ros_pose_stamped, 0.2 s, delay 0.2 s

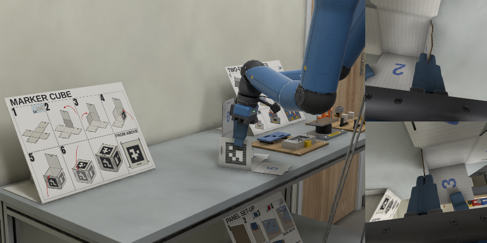R 525 -80 74, -12 69 -71, -99 -16 1, 1. L 450 14 90, 17 5 -98, -17 99 2, 1. Base. Camera -357 1412 496, 58 -79 -21, -81 -59 0
right_pose: {position: {x: 0.5254, y: -0.0803, z: 0.0743}, orientation: {x: -0.704, y: 0.599, z: 0.293, w: 0.242}}
right_gripper: {position: 0.0012}
left_pose: {position: {x: 0.4495, y: 0.0141, z: 0.0899}, orientation: {x: -0.085, y: 0.993, z: 0.017, w: 0.086}}
left_gripper: {position: 0.0010}
base: {forward: 0.0000, left: 0.0000, turn_left: 0.000}

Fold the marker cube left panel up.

right_pose: {position: {x: 0.5268, y: -0.0836, z: 0.0739}, orientation: {x: -0.704, y: 0.601, z: 0.292, w: 0.240}}
right_gripper: {position: 0.0184}
left_pose: {position: {x: 0.4498, y: 0.0135, z: 0.0887}, orientation: {x: -0.080, y: 0.993, z: 0.016, w: 0.087}}
left_gripper: {position: 0.0000}
base: {forward: 0.0000, left: 0.0001, turn_left: 0.000}
